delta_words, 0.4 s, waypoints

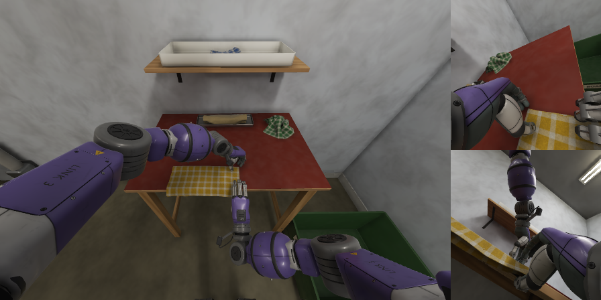R 45 574 326, 1 31 95, 0 -95 31, 54, tips 15 12 124, 21 80 125, 4 81 125, -12 81 121. L 52 564 441, -3 100 -2, -79 -3 -61, 35, tips 15 -22 124, 21 -71 125, 4 -71 125, -13 -72 121. Base. Head 0 46. Camera 582, 0 72 70, 100 0 0

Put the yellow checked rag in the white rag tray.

R up 8 near 3 tipaway 0 open 1t500500500i500500500m501500500r500500500 L right 0 tipaway 0 close 1t500500500m500501500r500500500 B500500500
